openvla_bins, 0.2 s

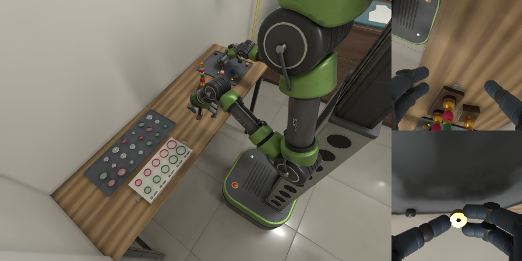R 150 -450 1237, -67 18 72, -32 80 -51, 12, tips 0 -15 130, 12 15 131, -12 13 130. L 37 -84 895, 14 32 94, -97 -16 19, 71, tips 0 45 145, 12 -43 146, -12 -43 147. Base. Camera 1629, -8 -56 -82

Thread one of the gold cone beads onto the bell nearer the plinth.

128 128 128 128 128 128 16 128 128 128 128 128 128 128 128 128 128 128 128 128 128 128 145 128 128 128 128 128 128 128 128 128 128 128 128
